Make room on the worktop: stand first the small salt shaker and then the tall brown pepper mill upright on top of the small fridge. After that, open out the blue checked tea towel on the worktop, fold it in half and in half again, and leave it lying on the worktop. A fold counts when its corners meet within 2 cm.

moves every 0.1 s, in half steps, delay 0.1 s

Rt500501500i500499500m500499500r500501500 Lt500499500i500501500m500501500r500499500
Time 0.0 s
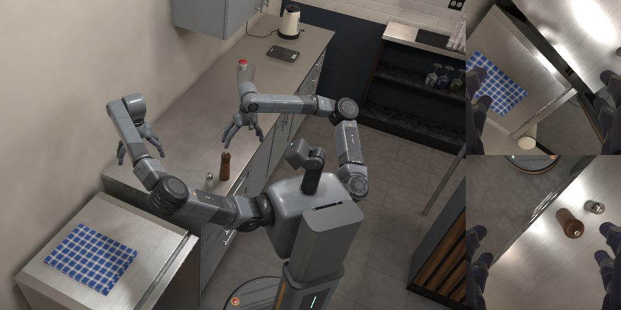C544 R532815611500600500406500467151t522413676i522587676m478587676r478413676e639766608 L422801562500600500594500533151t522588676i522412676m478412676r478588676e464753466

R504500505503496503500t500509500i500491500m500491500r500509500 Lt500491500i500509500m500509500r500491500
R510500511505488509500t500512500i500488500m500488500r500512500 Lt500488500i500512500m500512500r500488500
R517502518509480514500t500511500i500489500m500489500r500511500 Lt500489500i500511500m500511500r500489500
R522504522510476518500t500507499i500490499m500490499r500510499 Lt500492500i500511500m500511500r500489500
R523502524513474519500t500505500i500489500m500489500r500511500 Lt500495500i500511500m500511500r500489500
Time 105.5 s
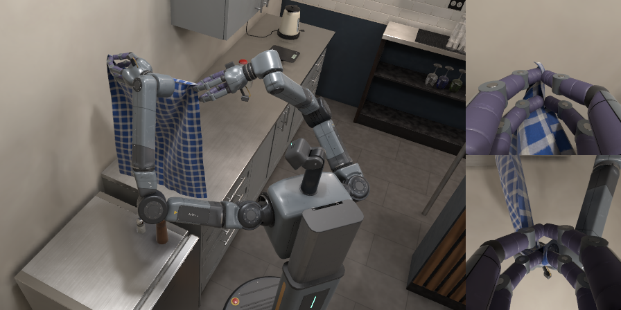C544 R485709552414550501484475404000t522495676i522507677m478509677r478491677e605755592 L402709592427511568564476573000t520505674i522491678m478492677r478510677e447783479

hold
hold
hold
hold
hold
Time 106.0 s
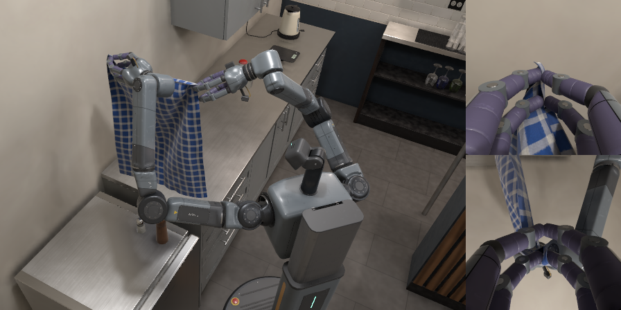C544 R485709552414550501484475404000t522495676i522507677m478509677r478491677e605755592 L402709592427511568564476573000t520505674i522491678m478492677r478510677e447783479

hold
R510516503499500492500 L501520508497502499500
R516536509500500481500 L503542516496502495500
R520554521501502472500 L507562527497502491500
R526564533501502466500 L514572540496504489500
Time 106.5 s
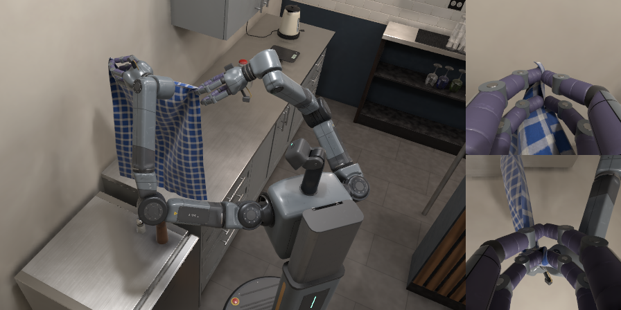C544 R487717554421561501481477405000t522495676i522507677m478509677r478491677e605755592 L403717595429515569564474572000t520505674i522491678m478492677r478510677e447785478

R536564555501504466500 L523570560497508486500e499502504
R544562572502504470500 L533566577501510485500e499494515
R546564577502504474500 L537566582502508487500e498496520
R545568575500502477500 L536574581500508487500
R539576571501502478500 L533576571500508487500
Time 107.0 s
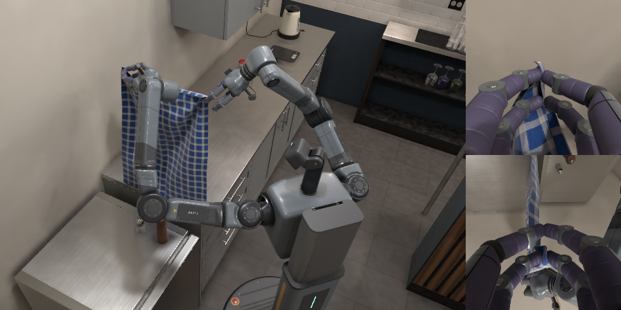C544 R498735572439579503473483405000t522495676i522507677m478509677r478491677e609760598 L412736613437525574565466568000t521505674i522491678m478492677r478510677e447785482

R535580566500502481500e538532536 L529582566500506487500
R534582562500502483500e555518532 L529584566501506489500
R537580563500504483500e552518527 L532582567501506489500
R537580565500504483500e536530526 L534580567501506489500
R535580564500502483500e544524523 L532582567498506488500
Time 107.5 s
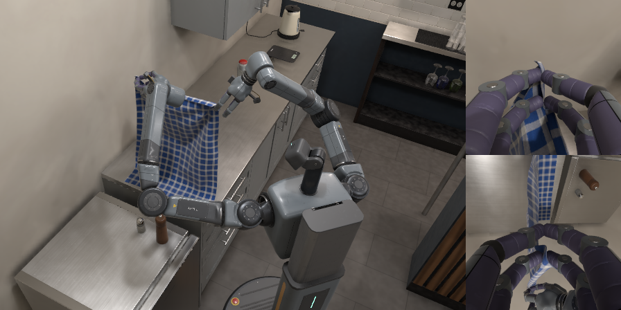C544 R507758589452588505469488406000t522495676i522507677m478509677r478491677e620768607 L420758631444531577565459564000t521505674i522491678m478492677r478510677e446787487

R532582563499502484500e548512517 L530586568498506488500
R532580563499502484500e542520517 L531584565501506489500
R534578562499502484500e529530517 L531582565501506489500
R534578562499502485500e525534517 L531578565499506490500
R533580565501502485500e529538516 L530580564499506490500
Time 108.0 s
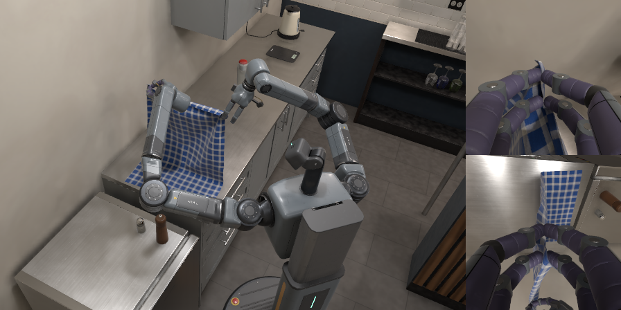C544 R516780607466594504466492406000t522495676i522507677m478509677r478491677e631775612 L429781649452538579563453562000t521505674i522491678m478492677r478510677e446787497

R533580565499502485500e528536514 L531578565499506490500
R533578565499502485500 L531578565499504490500
R533578565500502487500 L533580565499504490500
R533578565500502487500m500456471 L531578565499504490500
R533578565501504489500 L531576565497504491500e513506557
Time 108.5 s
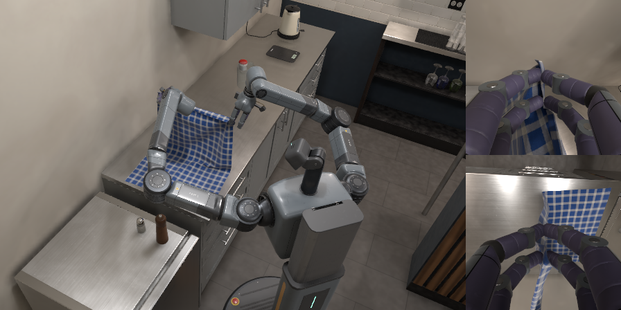C544 R526803625478598504464495407000t522495676i522507677m478509677r478491677e638786615 L438803667459544580561448560000t521505674i522491678m478492677r478510677e448789511

R533576565499502490500 L531576565497504491500e516506560
R533576565499502490500 L533576565499504490500e518510559
R534576567499502490500 L534578567497504492500
R534576567499502492500 L532574567497504492500
R534578567499502492500e520526502 L532576567497504491500
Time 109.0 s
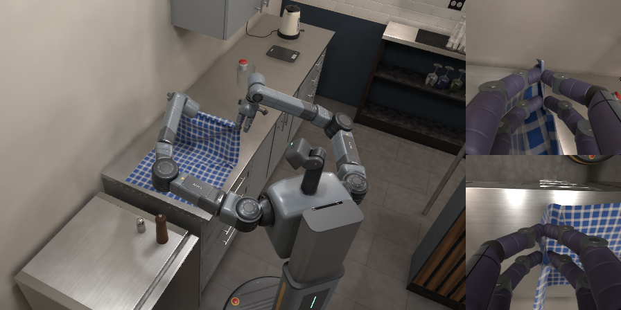C544 R535824643487599502462497408000t522495676i522507677m478509677r478491677e643794616 L446824686466550579558445560000t521505674i522491678m478492677r478510677e454792528

R534576567499502492500e517520500 L532576567497502491500
R534574567500504494500 L534574567497502492500
R534574567500504494500 L534574567497504492500
R534576567499502492500 L532574567497504492500
R532572569500502494500 L532572569500502494500
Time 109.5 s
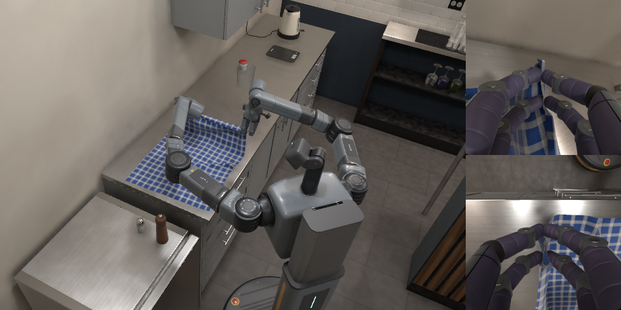C544 R545845662494600501459498409000t522495676i522507677m478509677r478491677e645801617 L456846705473556578555442561000t521505674i522491678m478492677r478510677e466801548

R536570572501502496500 L536570572504502494500
R537566572501502496500 L536566572509502495500
R534556569 L534554569512502498500
R528544562502502499500 L530544564515502499500
R525534553502502499500e491506499 L525534555517502500500
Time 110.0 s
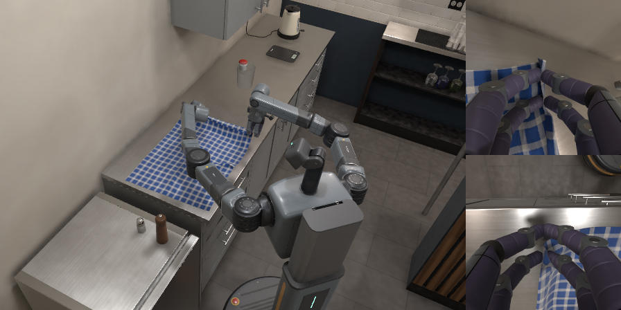C544 R554862681498600500458499409000t522495676i522507677m478509677r478491677e642807617 L465862724477552582554436555000t521504674i522491678m478492677r478510677e488813565

R517524538e493502498 L517526538513502502500
R512514528e495500498 L514510529511502501500
R510512522 L512506523511500501500e582518529
R508510516502502499500 L506514511e567516521
R504504507 L499512503e533510510
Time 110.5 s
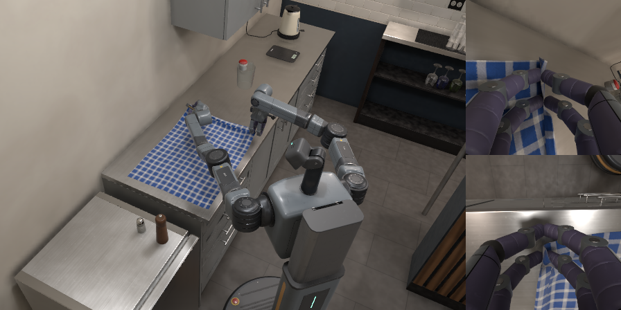C544 R558868689498600500457499410000t522495676i522507677m478509677r478491677e640808617 L469867732478544587554432549000t521505674i522491678m478492677r478510677e508819573

Le508502504
hold
hold
hold
hold
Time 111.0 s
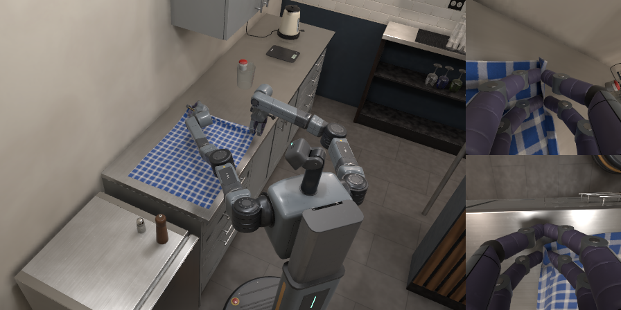C544 R558867689498600501457500410000t522495676i522507677m478509677r478491677e640808617 L469867732477544587554432549000t521505674i522491678m478492677r478510677e509819573

R500500500 L500500500
hold
hold
hold
hold
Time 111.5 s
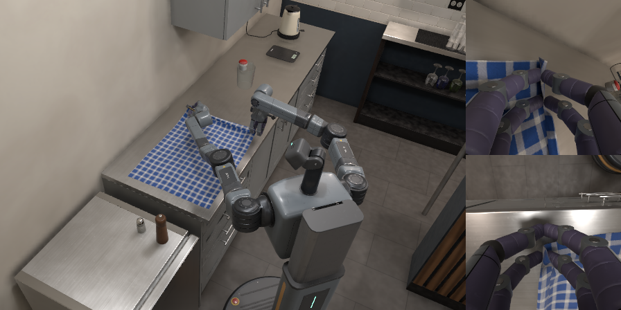C544 R558867689498600501457500410000t522495676i522507677m478509677r478491677e640808617 L469867732477544587555432549000t521505674i522491678m478492677r478510677e509819573

hold
hold
hold
hold
hold
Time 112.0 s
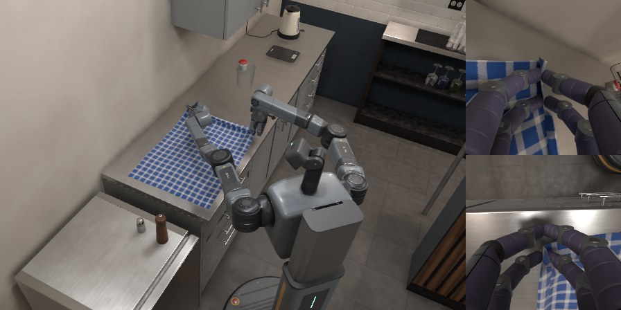C544 R558867689498600501457500410000t522495676i522507677m478509677r478491677e640808617 L469867732477544587555432549000t521505674i522491678m478492677r478510677e509819573

hold
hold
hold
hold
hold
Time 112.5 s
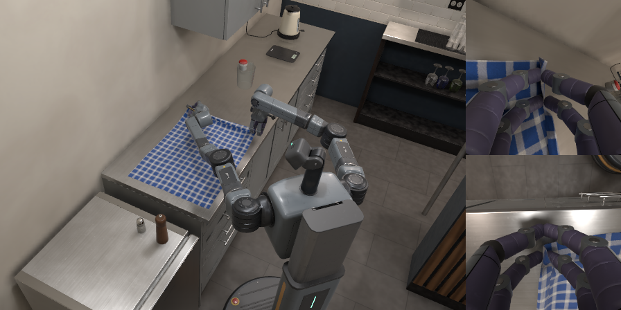C544 R558867689498600501457500410000t522495676i522507677m478509677r478491677e640808617 L469867732477544587554432549000t521505674i522491678m478492677r478510677e509819573

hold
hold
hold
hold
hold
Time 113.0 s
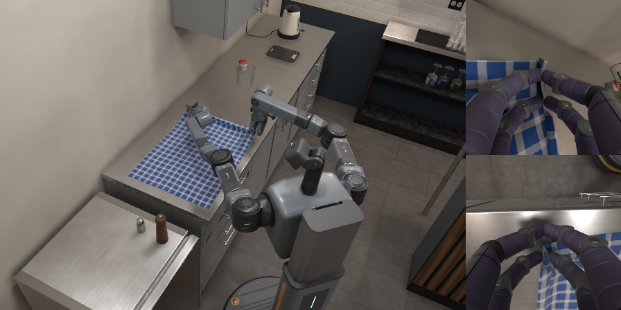C544 R558867689498600501457500410000t522495676i522507677m478509677r478491677e640808617 L469867732477544587555432549000t521505674i522491678m478492677r478510677e509819573

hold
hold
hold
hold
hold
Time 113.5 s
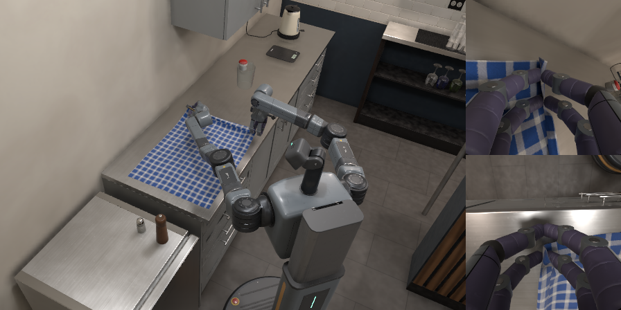C544 R558867689498600501457500410000t522495676i522507677m478509677r478491677e640808617 L469867732477544587555432549000t521505674i522491678m478492677r478510677e509819573

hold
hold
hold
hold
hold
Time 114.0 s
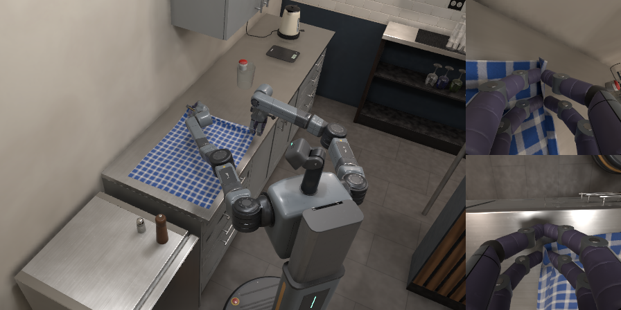C544 R558867689498600501457500410000t522495676i522507677m478509677r478491677e640808617 L469867732477544587555432549000t521505674i522491678m478492677r478510677e509819573

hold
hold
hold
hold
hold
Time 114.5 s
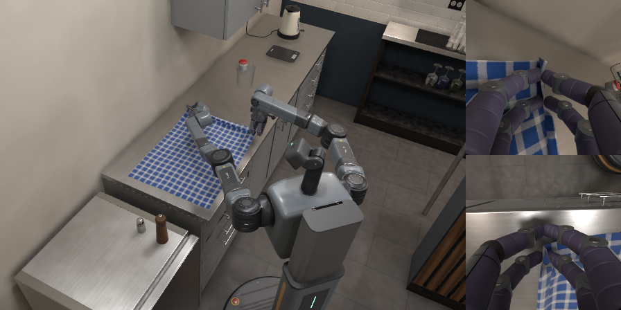C544 R558867689498600501457500410000t522495676i522507677m478509677r478491677e640808617 L469867732477544587555432549000t521505674i522491678m478492677r478510677e509819573

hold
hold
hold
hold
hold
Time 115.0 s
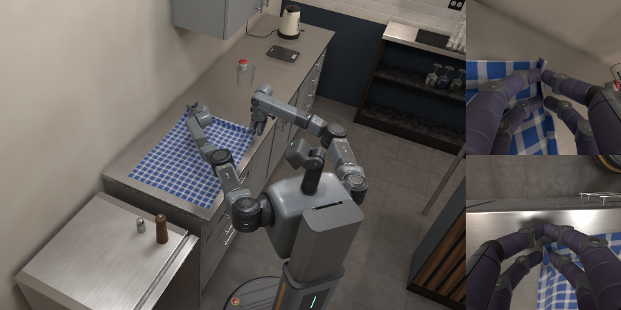C544 R558867689498600501457500410000t522495676i522507677m478509677r478491677e640808617 L469867732477544587555432549000t521505674i522491678m478492677r478510677e509819573

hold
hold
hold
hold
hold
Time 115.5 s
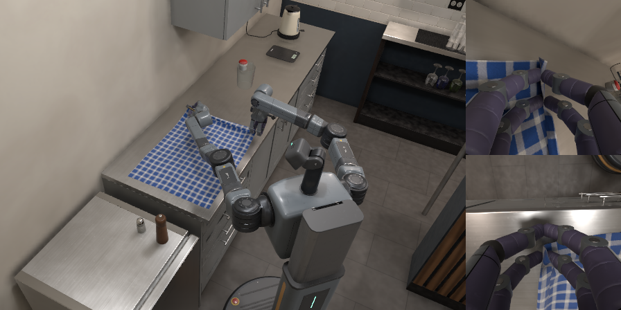C544 R558867689498600501457500410000t522495676i522507677m478509677r478491677e640808617 L469867732477544587555432549000t521505674i522491678m478492677r478510677e509819573

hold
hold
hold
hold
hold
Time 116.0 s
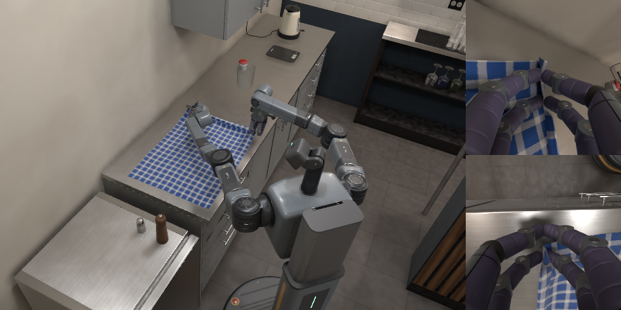C544 R558867689498600501457500410000t522495676i522507677m478509677r478491677e640808617 L469867732477544587555432549000t521505674i522491678m478492677r478510677e509819573

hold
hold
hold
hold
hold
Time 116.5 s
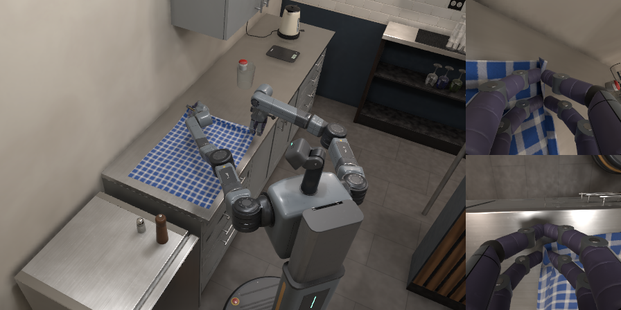C544 R558867689498600501457500410000t522495676i522507677m478509677r478491677e640808617 L469867732477544587555432549000t521505674i522491678m478492677r478510677e509819573

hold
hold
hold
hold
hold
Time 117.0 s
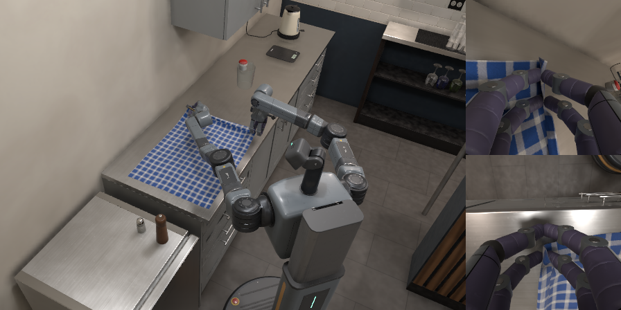C544 R558867689498600501457500410000t522495676i522507677m478509677r478491677e640808617 L469867732477544587554432549000t521505674i522491678m478492677r478510677e509819573

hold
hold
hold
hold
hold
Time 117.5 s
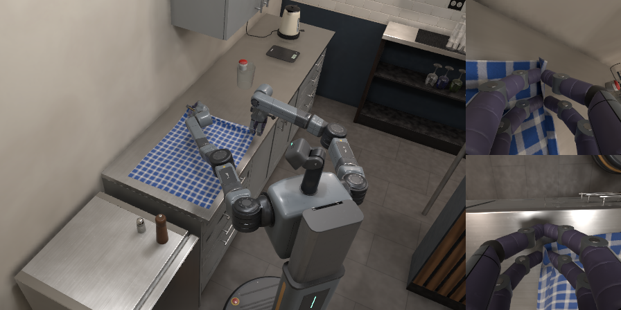C544 R558867689498600501457500410000t522495676i522507677m478509677r478491677e640808617 L469867732477544587554432549000t521505674i522491678m478492677r478510677e509819573

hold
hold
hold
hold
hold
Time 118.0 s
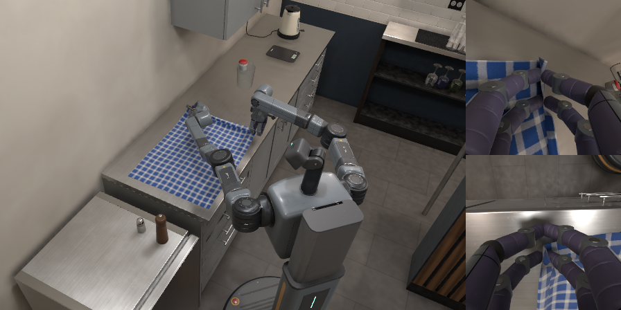C544 R558867689498600501457500410000t522495676i522507677m478509677r478491677e640808617 L469867732477544587554432549000t521505674i522491678m478492677r478510677e509819573

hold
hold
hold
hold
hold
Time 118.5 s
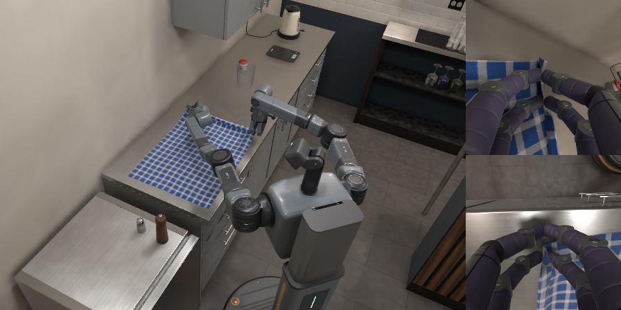C544 R558867689498600501457500410000t522495676i522507677m478509677r478491677e640808617 L469867732477544587554432549000t521505674i522491678m478492677r478510677e509819573

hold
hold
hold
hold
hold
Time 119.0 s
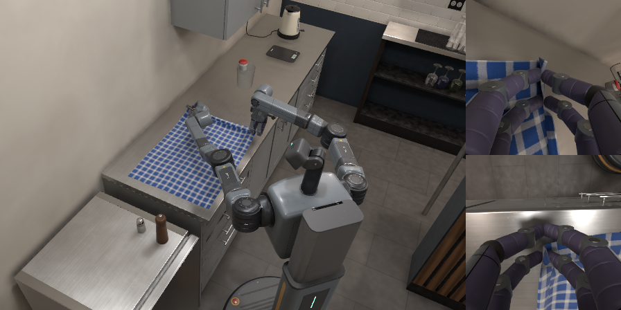C544 R558867689498600501457500410000t522495676i522507677m478509677r478491677e640808617 L469867732477544587555432549000t521505674i522491678m478492677r478510677e509819573

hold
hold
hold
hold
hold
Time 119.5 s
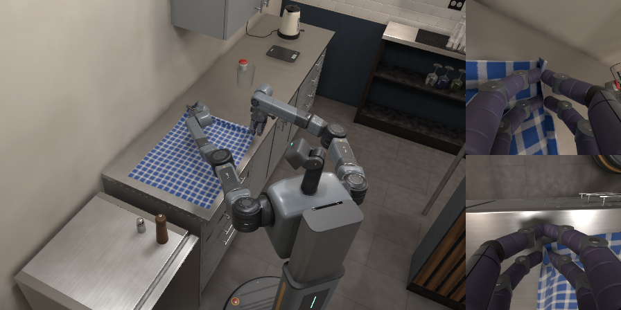C544 R558867689498600501457500410000t522495676i522507677m478509677r478491677e640808617 L469867732477544587555432549000t521505674i522491678m478492677r478510677e509819573

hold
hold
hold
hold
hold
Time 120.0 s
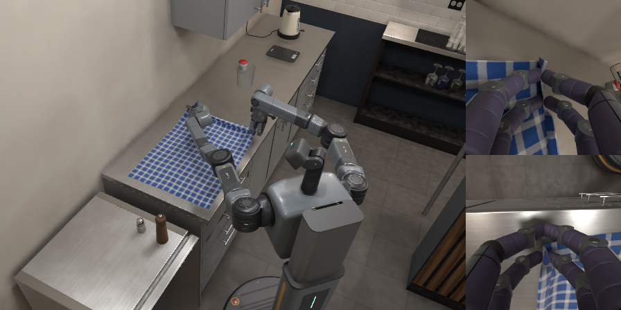C544 R558867689498600501457500410000t522495676i522507677m478509677r478491677e640808617 L469867732477544587555432549000t521505674i522491678m478492677r478510677e509819573

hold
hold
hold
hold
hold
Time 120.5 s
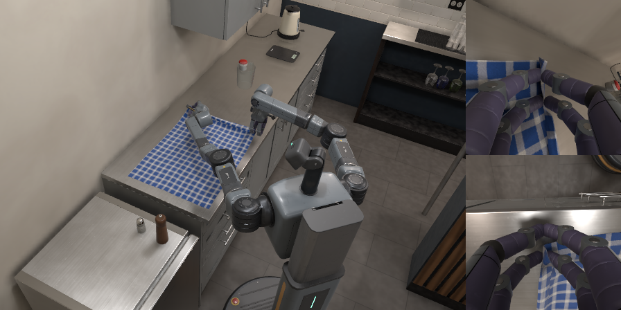C544 R558867689498600501457500410000t522495676i522507677m478509677r478491677e640808617 L469867732477544587555432549000t521505674i522491678m478492677r478510677e509819573

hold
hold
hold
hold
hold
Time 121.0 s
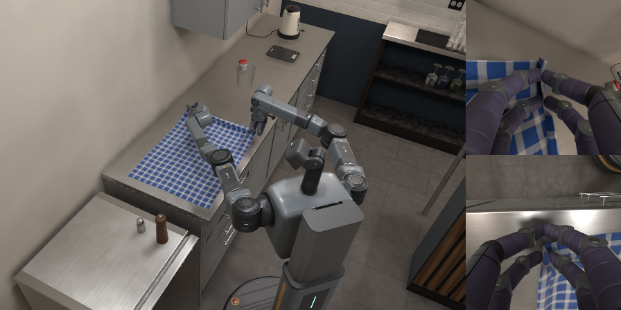C544 R558867689498600501457500410000t522495676i522507677m478509677r478491677e640808617 L469867732477544587555432549000t521505674i522491678m478492677r478510677e509819573

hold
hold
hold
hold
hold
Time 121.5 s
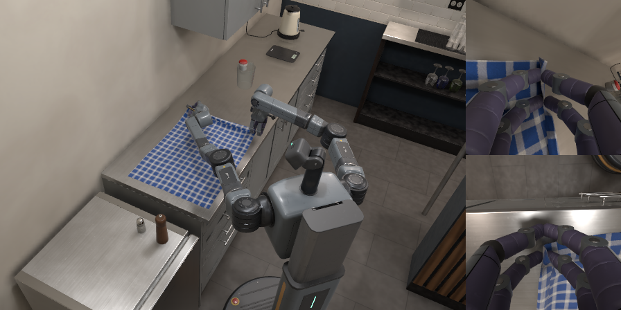C544 R558867689498600501457500410000t522495676i522507677m478509677r478491677e640808617 L469867732477544587555432549000t521505674i522491678m478492677r478510677e509819573

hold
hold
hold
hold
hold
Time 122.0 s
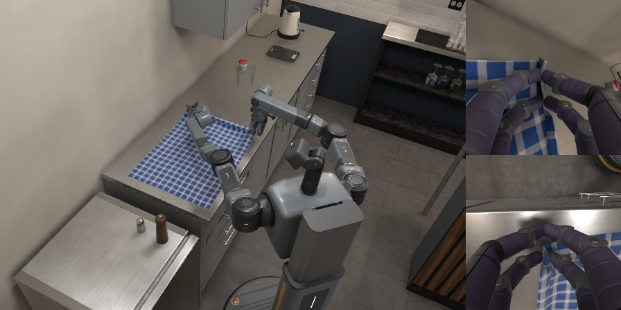C544 R558867689498600501457500410000t522495676i522507677m478509677r478491677e640808617 L469867732477544587555432549000t521505674i522491678m478492677r478510677e509819573

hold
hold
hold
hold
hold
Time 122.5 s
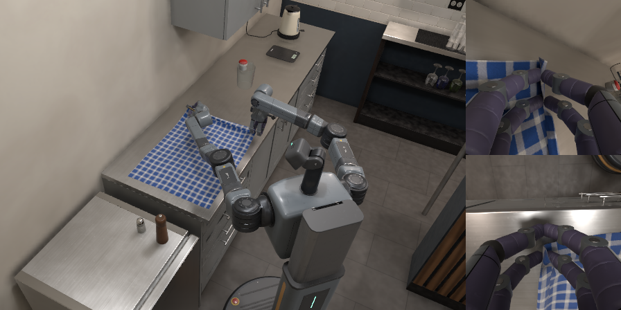C544 R558867689498600501457500410000t522495676i522507677m478509677r478491677e640808617 L469867732477544587555432549000t521505674i522491678m478492677r478510677e509819573

Rt500525485i500462476m500460475r500540475 Lt501479488i500540474m500540475r500459475
Rt500508493i500483489m500481488r500519488 Lt501495496i500520487m500519488r500480488
Rt500488499i500508498m500506497r500494497 Lt501513501i500495496m500494497r500505497
Rt500482500i500517500m500516499r500485499 Lt501519502i500485498m500484499r500514499
Rt500484501m500518500r500482500 Lt501520503i500483499m500482500r500517500
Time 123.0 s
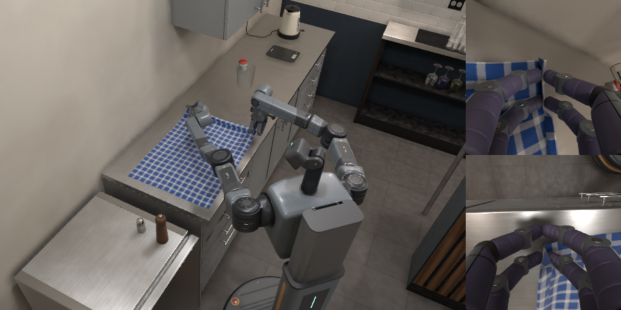C544 R558867689498600501457500410008t522485675i522512674m478513675r478487674e640808617 L469867732477544587555432549010t522516675i522487675m478487675r478513675e509819573

Rm500513501r500487501 Lt500510501i500487501m500486501r500513501
Ri500505500m500504500r500496500 Lt500502500i500496500m500495500r500505500
Rr500500501 Lm500499500r500500501
Lr500499500
Lr500499500
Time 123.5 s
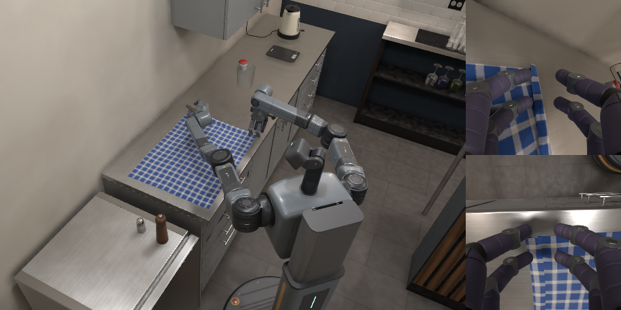C544 R558867689498600501457500410029t522476675i522524676m478525675r478475676e640808617 L469867732477544587555432549031t522525676i522475676m478475675r478525676e509819573

Lm500500501
hold
hold
hold
hold
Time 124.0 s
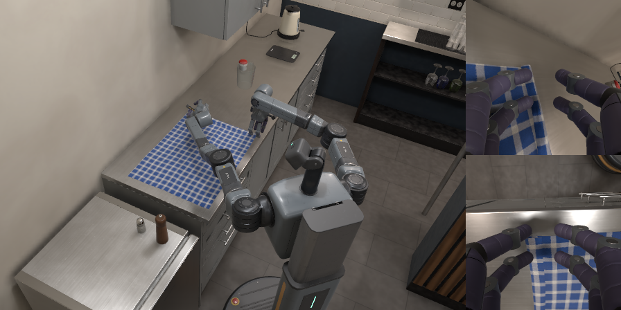C544 R558867689498600501457500410029t522476675i522525676m478525675r478475676e640808617 L469867732477544587555432549031t522525676i522475676m478476676r478525676e509819573

R500492500t500495500i500505500m500504500r500496499 L503484501t500504500i500496500m500494500r500505500e464494487
R500482500t500487500i500513500m500512500r500487499 L502480495t500513500i500487500m500484500r500513500e428488476
R499478498r500488500 L499482485m500486499e425482473
R497478499 L502488480i500492500m500492499e438476475
R500480500 L503482484t500502500m500498500
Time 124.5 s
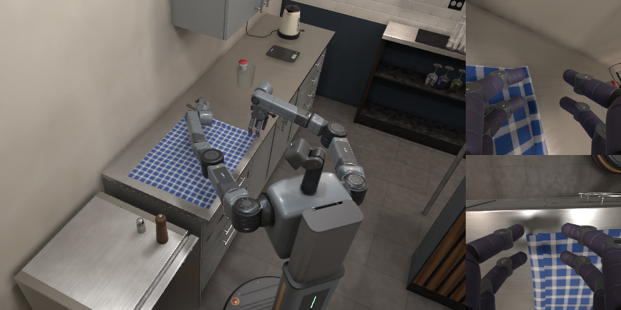C544 R558863689498600501457500410054t522463676i522536676m478536676r478464676e640806617 L469864730477543587555432548055t522537676i522463676m478462676r478537676e495816569

R498474494 L502474476497500499500
R493462486 L499460460494498500500
R486450477 L492452446490498501500m500501500
R472464457e503484501 L477464438480494505500
R458492434499498498500e504494501 L457484437470490506500
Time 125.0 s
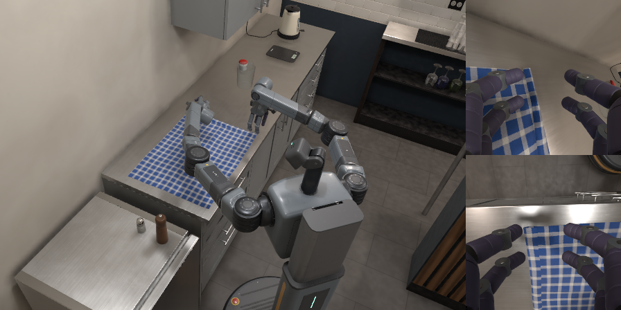C544 R554854684498600501457500410055t522463675i522537676m478537676r478463676e640803617 L467855718473549583554437555056t522538676i522463676m478462676r478538676e479804559

R453512425 L447500438467490507500
R451514426 L443506439465490508500
R449514425 L444502441465488508500
R450514422498498501500 L446502440465488508500
R452514423 L446502440467488507500
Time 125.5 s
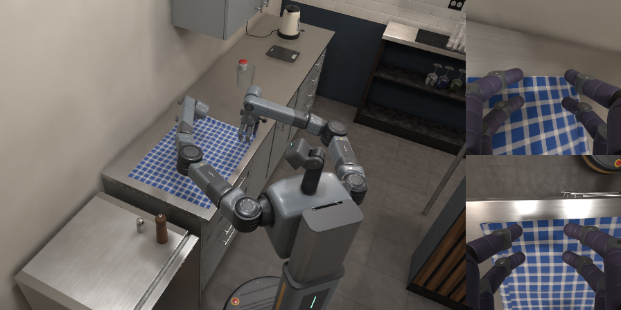C544 R541857663499600501458500409055t522463675i522537676m478537676r478463676e639805617 L452857701461569561552462577056t522538676i522463676m478462676r478538676e474798555

R451512426e478504499 L443506439467488507500
R451514424497500499500e474502498 L444508441465488508500
R450516422e470506498 L444506441465488508500
R452526423499498498500e473510496 L447518440467488507500
R454532427e471516495 L449526444473490507500
